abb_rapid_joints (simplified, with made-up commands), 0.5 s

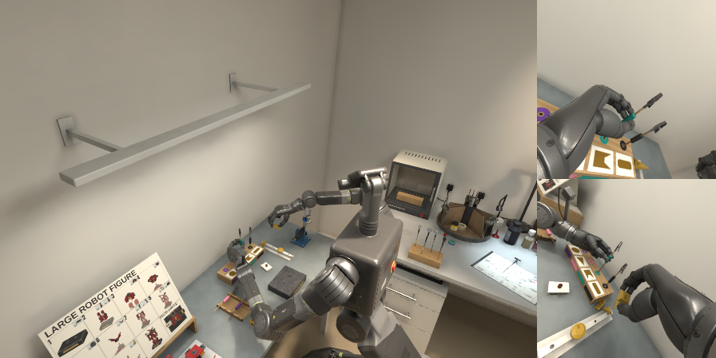R joints 53 63 -61 107 74 -30 -1, 520 -212 927, 28 24 -93, 72 59 37, 22, tips 15 29 124, 24 66 126, 6 66 125, -10 41 59, -21 41 53. L joints 36 14 -48 70 51 0 70, 616 -40 883, 29 -96 -7, -96 -29 0, 8, tips 16 -36 125, 24 -60 126, 7 -59 125, -10 -42 58, -22 -40 53. Torso joints 296. Base. Camera -230 941 1961, 50 -72 -48, -82 -57 0
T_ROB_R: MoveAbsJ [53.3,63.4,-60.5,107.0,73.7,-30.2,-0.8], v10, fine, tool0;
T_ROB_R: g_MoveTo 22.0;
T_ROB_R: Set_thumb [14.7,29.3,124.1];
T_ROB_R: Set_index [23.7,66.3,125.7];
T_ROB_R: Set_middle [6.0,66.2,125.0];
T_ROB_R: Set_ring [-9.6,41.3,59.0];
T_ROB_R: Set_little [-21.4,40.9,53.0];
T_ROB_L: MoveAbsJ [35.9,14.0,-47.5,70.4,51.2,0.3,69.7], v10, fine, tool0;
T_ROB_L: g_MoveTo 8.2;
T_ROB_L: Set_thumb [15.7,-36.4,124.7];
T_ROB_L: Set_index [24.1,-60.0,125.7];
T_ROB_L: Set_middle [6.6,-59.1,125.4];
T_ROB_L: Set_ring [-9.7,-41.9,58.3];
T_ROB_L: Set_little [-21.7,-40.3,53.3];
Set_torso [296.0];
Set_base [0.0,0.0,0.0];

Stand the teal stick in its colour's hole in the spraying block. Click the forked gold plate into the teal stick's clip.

T_ROB_R: MoveAbsJ [53.4,63.5,-60.5,107.1,73.6,-30.2,-0.8], v10, fine, tool0;
T_ROB_R: g_MoveTo 7.3;
T_ROB_R: Set_thumb [15.2,34.3,123.1];
T_ROB_R: Set_index [24.3,64.4,124.9];
T_ROB_R: Set_middle [5.9,63.2,124.0];
T_ROB_R: Set_ring [-9.6,41.4,58.9];
T_ROB_R: Set_little [-20.9,40.5,53.4];
T_ROB_L: MoveAbsJ [35.1,13.6,-45.1,72.1,50.4,-2.0,69.0], v20, fine, tool0;
T_ROB_L: g_MoveTo 0.0;
T_ROB_L: Set_thumb [14.6,-42.2,123.1];
T_ROB_L: Set_index [23.7,-57.5,125.1];
T_ROB_L: Set_middle [6.3,-55.8,124.1];
T_ROB_L: Set_ring [-9.8,-41.6,58.5];
T_ROB_L: Set_little [-21.3,-39.8,53.9];
Set_base [0.0,0.1,0.0];
